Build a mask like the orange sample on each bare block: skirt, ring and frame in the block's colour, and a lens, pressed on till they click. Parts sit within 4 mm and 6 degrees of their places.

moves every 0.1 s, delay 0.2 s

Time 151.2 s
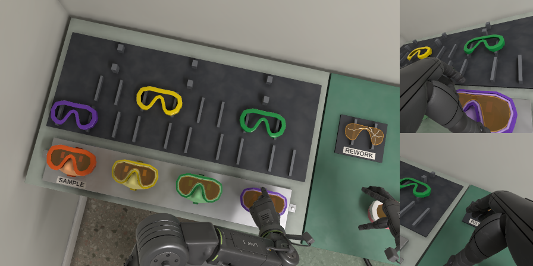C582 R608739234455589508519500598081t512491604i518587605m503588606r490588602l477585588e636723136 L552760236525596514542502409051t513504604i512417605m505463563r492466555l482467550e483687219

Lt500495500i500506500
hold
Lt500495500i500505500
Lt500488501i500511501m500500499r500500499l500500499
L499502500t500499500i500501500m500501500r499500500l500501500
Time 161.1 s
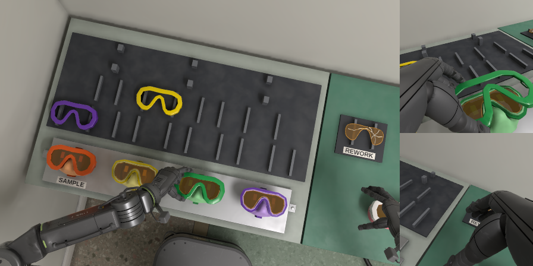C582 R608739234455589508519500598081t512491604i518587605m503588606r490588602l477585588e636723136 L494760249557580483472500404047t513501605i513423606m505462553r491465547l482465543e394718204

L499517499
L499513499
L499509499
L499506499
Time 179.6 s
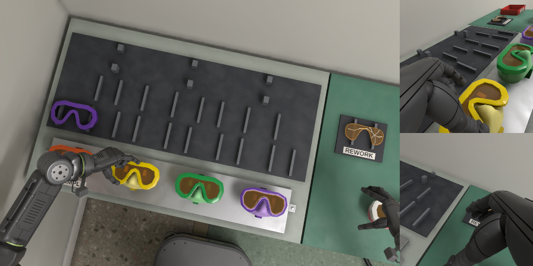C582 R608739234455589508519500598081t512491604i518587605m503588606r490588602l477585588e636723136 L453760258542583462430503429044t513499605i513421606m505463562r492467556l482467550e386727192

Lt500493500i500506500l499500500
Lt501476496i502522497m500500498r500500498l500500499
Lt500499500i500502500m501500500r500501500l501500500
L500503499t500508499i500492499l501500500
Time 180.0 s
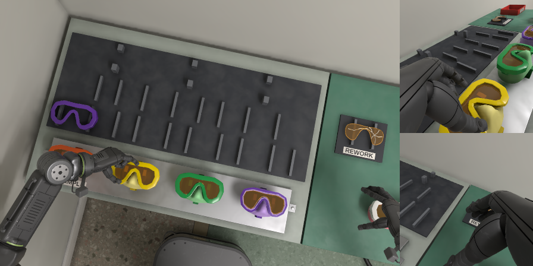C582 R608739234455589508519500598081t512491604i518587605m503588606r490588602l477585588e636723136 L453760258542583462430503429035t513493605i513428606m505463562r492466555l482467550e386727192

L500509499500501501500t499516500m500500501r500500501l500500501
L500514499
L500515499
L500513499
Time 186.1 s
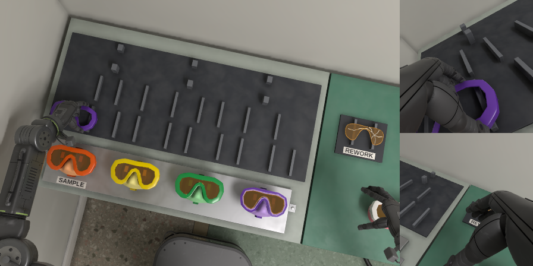C582 R608739234455589508519500598081t512491604i518587605m503588606r490588602l477585588e636723136 L416779300527596495485499401046t513500605i513421606m505463560r492466554l482467549e394727206

L507484496m500500497r500500498l500500498
L514480493e497491493
L529477486m500500498r500500498l500500498e495489491
L544477479t501487501m500500498r500500498
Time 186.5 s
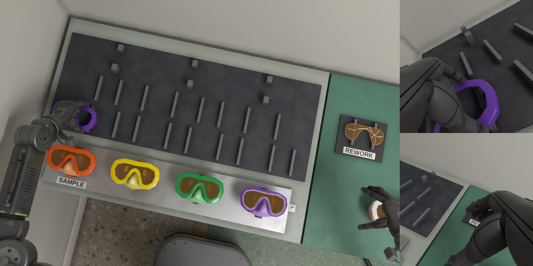C582 R608739234455589508519500598081t512491604i518587605m503588606r490588602l477585588e636723136 L416777300527596495485499401045t512500605i513421606m505463557r492467551l483467546e394726205

L554478474
L557478473500500500500
L558479473m500499498r500499499l500499499
L559480473
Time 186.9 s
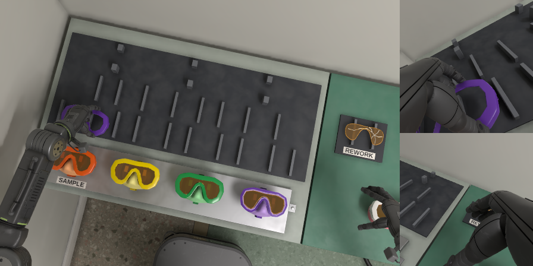C582 R608739234455589508519500598081t512491604i518587605m503588606r490588602l477585588e636723136 L429769294527596495485499401045t512500605i513421606m505463554r492467549l482467545e392723201

L560484472e504489504
L560489471e508487509
L560492471r499499499l500499499e511485513
L560493472e515484517
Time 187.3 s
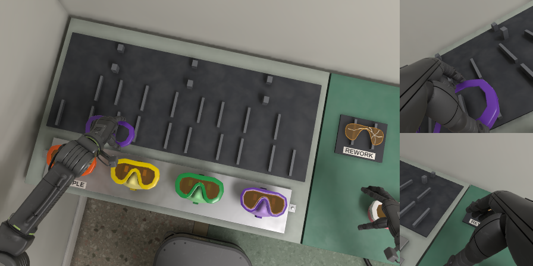C582 R608739234455589508519500598081t512491604i518587605m503588606r490588602l477585588e636723136 L450762285527596496486500401046t513500605i513421606m505462552r492466549l482466544e392720201

L561494472
L561494471
L561494471i500513501r500499499
L560494471e531480526
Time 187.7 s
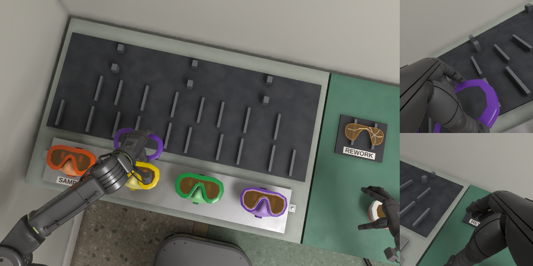C582 R608739234455589508519500598081t512491604i518587605m503588606r490588602l477585588e636723136 L468760276526596496486500401046t513500605i513421606m505462552r491465548l482465543e396715206

L560495472e537478527
L560495472e542477527
L560495472501500500500
L560496471
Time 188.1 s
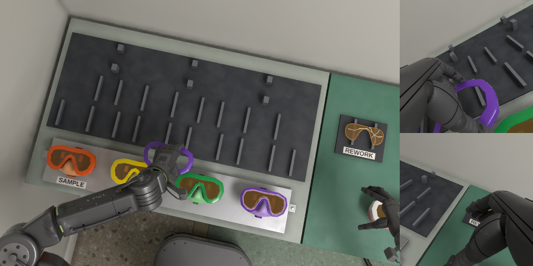C582 R608739234455589508519500598081t512491604i518587605m503588606r490588602l477585588e636723136 L490758266526596496486499401046t513500605i513421606m505462552r491464547l482465543e407708215

L560498471
L560499471500501499500e558484520
L560500471
L560500471
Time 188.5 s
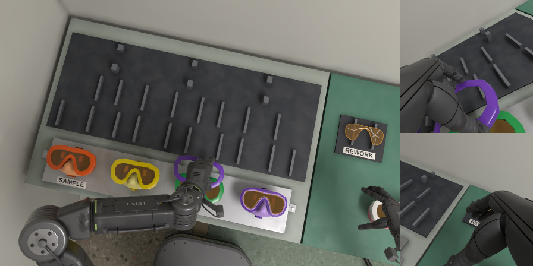C582 R608739234455589508519500598081t512491604i518587605m503588606r490588602l477585588e636723136 L514757255526597497486500401046t513500605i513421606m505462552r491464547l482465543e424701224

L560501471
L559502472e565495505
L555503474e562497501
L549502476e556498497
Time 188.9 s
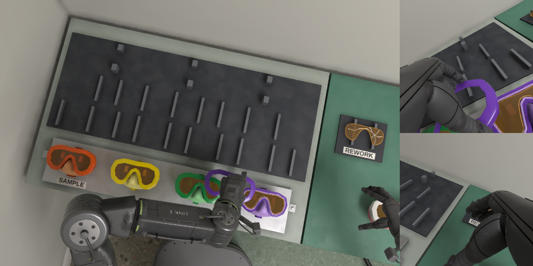C582 R608739234455589508519500598081t512491604i518587605m503588606r490588602l477585588e636723136 L533757246526596496485500401046t513500605i513421606m505462552r491464547l482465543e446697230

L540502480
L529502485
L516502491
L506501496
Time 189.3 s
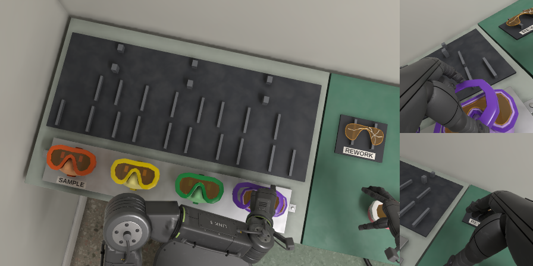C582 R608739234455589508519500598081t512491604i518587605m503588606r490588602l477585588e636723136 L552758238526596496485500401046t513500605i513421606m505462552r491464547l482465543e466696229

hold
hold
hold
hold
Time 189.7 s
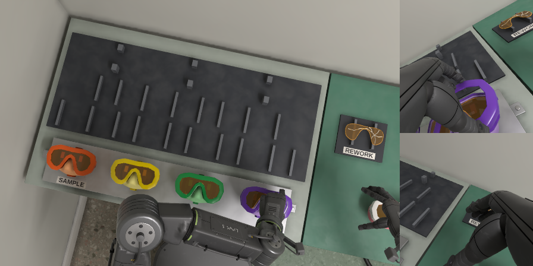C582 R608739234455589508519500598081t512491604i518587605m503588606r490588602l477585588e636723136 L558759235527596496485500401046t513500605i513421606m505462552r491464547l482465543e471697229

hold
L498499500
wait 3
L499507500501498502500
L499515500501496504500e515497495
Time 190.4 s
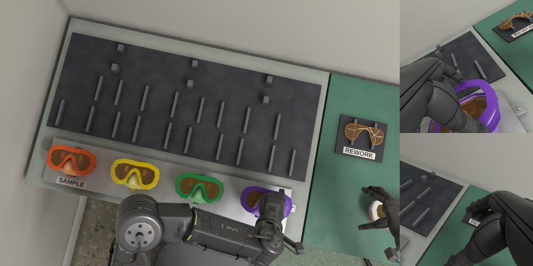C582 R608739234455589508519500598081t512491604i518587605m503588606r490588602l477585588e636723136 L558759235527596496485500401046t513500605i513421606m505462552r491464547l482465543e471697229

L499520500501496504500e518495493
L499519500e514496494
L498515500
L498512499
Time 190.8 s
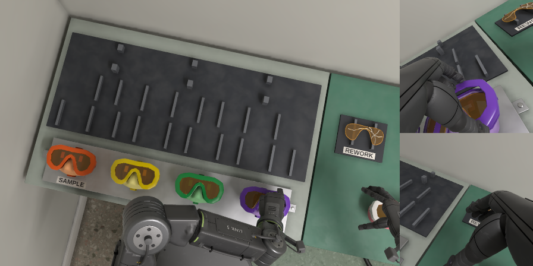C582 R608739234455589508519500598081t512491604i518587605m503588606r490588602l477585588e636723136 L558764235523597498488500401046t513500605i513421606m505462552r491464547l482465543e474696228

L498508499
L499506499
hold
hold
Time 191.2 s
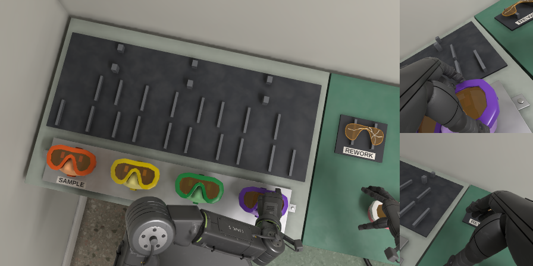C582 R608739234455589508519500598081t512491604i518587605m503588606r490588602l477585588e636723136 L558768235523597498489501401046t513500605i513421606m505462552r491464547l482465543e476697227

hold
Lt500490501i500510501
Lt500497500i500503500
Lt500501500i500499500
Lt500501500i500499500
Lt500502500i500498500
Lt500502500i500498500
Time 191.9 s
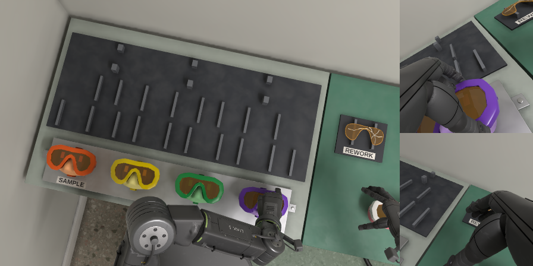C582 R608739234455589508519500598081t512491604i518587605m503588606r490588602l477585588e636723136 L558769235523597498489501401049t513502605i513420606m505462552r491464547l482465543e476697227

Lt500503500i500497500
Lt500503500i500497500m500501502r500500501l500500501
Lt499503499i500497499m500501506r500503503l501502502
Lm500502506r500501505l500502504
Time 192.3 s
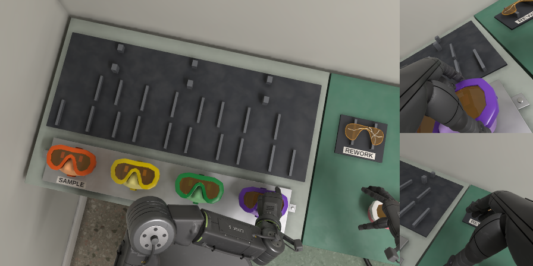C582 R608739234455589508519500598081t512491604i518587605m503588606r490588602l477585588e636723136 L558769235523597498489501401053t513505605i512416605m505462552r491464547l482465543e477697228

L499498500m500501506r500501503l500501503
L499492500t500501500i500497499m500500504r500500502l500500502
L498485499t500501500i500496499r500500502l500500501
L496475500500504498500l500500501
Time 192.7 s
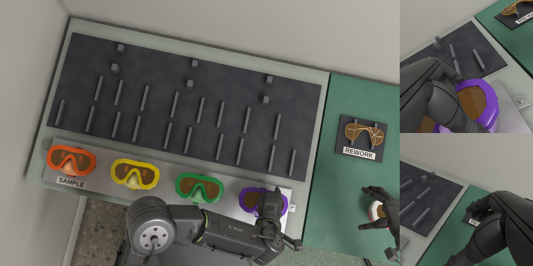C582 R608739234455589508519500598081t512491604i518587605m503588606r490588602l477585588e636723136 L558769235523597498489501401054t512507604i513417606m505464559r492466551l482467546e477697228

L493470500499508496500m500500501r500500502l500500501
L490475502497513493500r500500502l501500501
L487485502496517491500m500500501l501500501e459503508
L486494503496519490500r500500502l500500501
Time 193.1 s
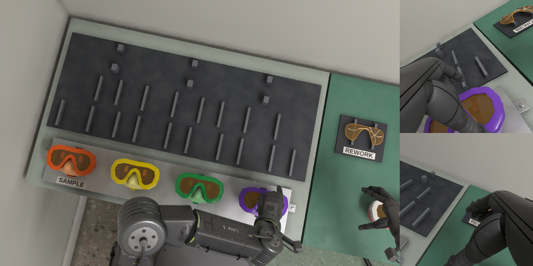C582 R608739234455589508519500598081t512491604i518587605m503588606r490588602l477585588e636723136 L557762235524597497485501401057t512508604i513414605m505464561r492466553l481467547e472695227

L486498503496520490500l500500501
L486499503496520490500l500500501
L486500503496520490500
L486500503496519490500
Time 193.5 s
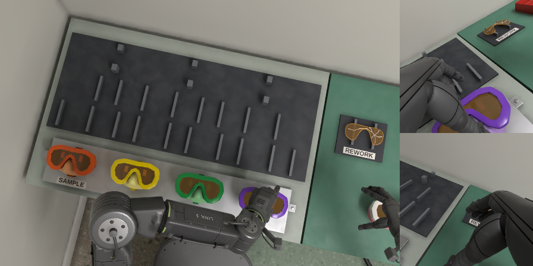C582 R608739234455589508519500598081t512491604i518587605m503588606r490588602l477585588e636723136 L553758236534593485461499408057t512508604i513413605m505464562r492466555l482467549e457697230

L486501503496519489500l500500501
L486503503496519489500
L487505503496518490500e476517500
L491504502497513493500e485511500
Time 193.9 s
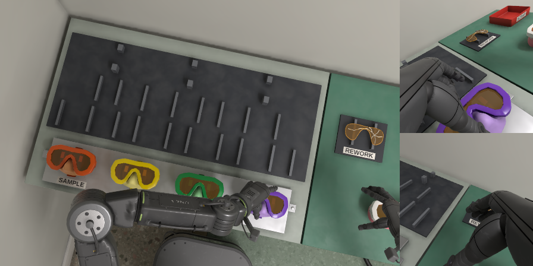C582 R608739234455589508519500598081t512491604i518587605m503588606r490588602l477585588e636723136 L548758237540587471440501420057t512508604i513413605m505464562r492466555l482467550e444704232

L495502501
hold
hold
hold
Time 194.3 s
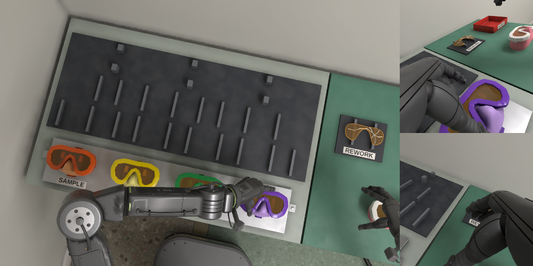C582 R608739234455589508519500598081t512491604i518587605m503588606r490588602l477585588e636723136 L546760238542583463430503429057t512508604i513413605m505464562r492466556l482467550e437708232

Lt500496501i500503501
Lt500493501i500508501
Lt500494500i500511500
Lt500496500i500504500
Lt500497500i500503500
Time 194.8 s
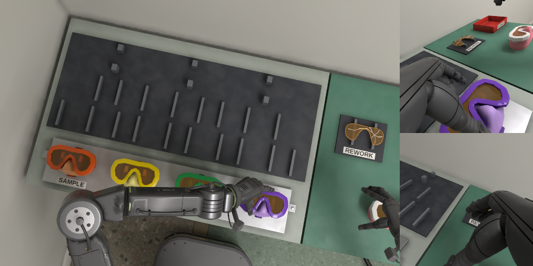C582 R608739234455589508519500598081t512491604i518587605m503588606r490588602l477585588e636723136 L546760238542583463430503429049t513503605i513419606m505464562r492466556l482467550e437709232

Lt500496500
Lt500495500i500507500l501500500
Lt501480500i502521499m500500498r500500498l501500498
Lt500499500i500500499m500499500r500499500l501500500
Lm500500501r500500501
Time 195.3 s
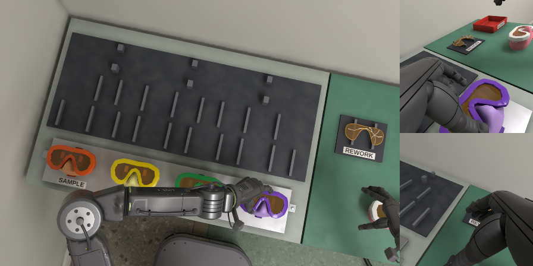C582 R608739234455589508519500598081t512491604i518587605m503588606r490588602l477585588e636723136 L546760238542583463430503429042t513499605i513424606m505464562r492466556l482467550e437709232

Lr500500501
hold
L499500499
L499506499500499500500
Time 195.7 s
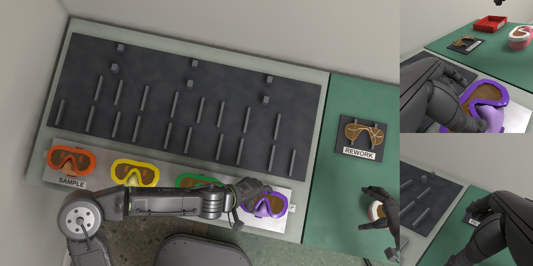C582 R608739234455589508519500598081t512491604i518587605m503588606r490588602l477585588e636723136 L546760238542583463430503429038t513495605i513426605m505464562r492466556l483467550e437709232

L499512498
L499515498
L498514499
L498513499
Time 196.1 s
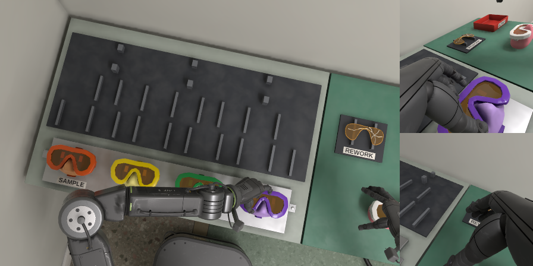C582 R608739234455589508519500598081t512491604i518587605m503588606r490588602l477585588e636723136 L546762238542583463430503428040t513497605i513425605m505464563r492466556l483467550e438710233

L499511499
L499510499i500500501
L500512499
L500513499t498499500
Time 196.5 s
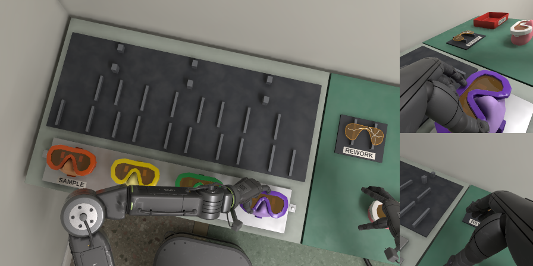C582 R608739234455589508519500598081t512491604i518587605m503588606r490588602l477585588e636723136 L546766238542583463430503428041t514497605i513424605m505464563r492466556l483467550e438712233

L500513499i498504501
Lt497492500i498510500m500500499r500500499l500500499
L501512499m500500498r500500498l500500498
Lt496493500
